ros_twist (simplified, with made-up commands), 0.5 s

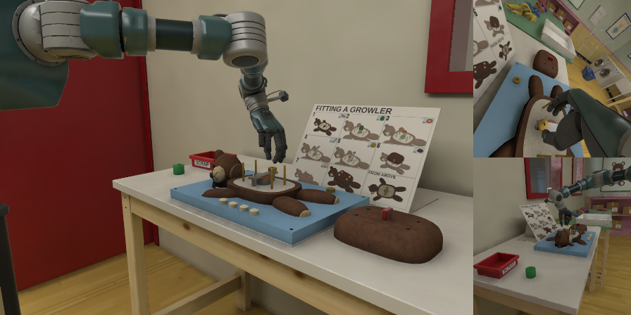R 526 -377 99, -1 0 -100, -59 -80 1, 35, tips 15 22 124, 24 72 126, 7 72 125, -10 40 66, -21 39 60. Base. Camera -402 -799 308, 84 50 -20, 50 -86 -2

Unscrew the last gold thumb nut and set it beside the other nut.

twist: {linear: {x: 0.001, y: 0.004, z: -0.049}, angular: {x: -0.01, y: 0.02, z: 0.00}}
gripper: {position: 0.034}
thumb: {thumb_x: 0.000, thumb_y: 0.000, thumb_z: 0.000}
index: {index_x: 0.000, index_y: 0.000, index_z: 0.000}
middle: {middle_x: 0.000, middle_y: 0.000, middle_z: 0.000}
ring: {ring_x: 0.000, ring_y: 0.000, ring_z: 0.000}
little: {little_x: 0.000, little_y: 0.000, little_z: 0.000}
cmd_vel: {linear: {x: 0.000, y: 0.000}, angular: {z: 0.000}}
